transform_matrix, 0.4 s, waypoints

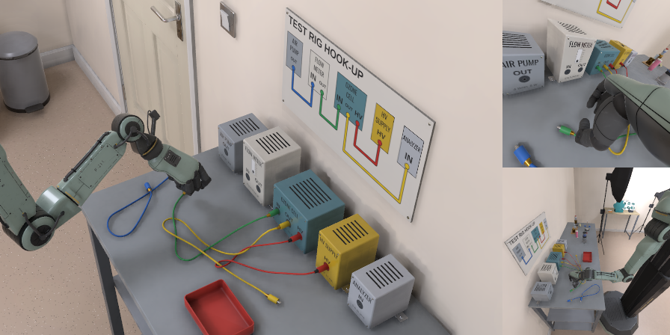R 604 1 62, 23 11 -97, 47 -88 1, 15, tips 22 32 129, 23 81 130, 8 52 89, -14 48 79. Base. Camera -99 -1202 1366, 45 59 -67, 80 -60 1
matrix: 0.850 0.474 0.229 0.604 0.461 -0.881 0.111 0.001 0.254 0.011 -0.967 0.062; gripper: 0.015; thumb: 0.022 0.032 0.129; index: 0.023 0.081 0.130; middle: 0.008 0.052 0.089; ring: -0.014 0.048 0.079
base: 0.000 0.000 0.000

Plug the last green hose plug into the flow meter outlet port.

matrix: 0.806 0.550 0.220 0.595 0.530 -0.835 0.145 0.024 0.264 0.000 -0.965 0.031; gripper: 0.016; index: 0.022 0.081 0.130
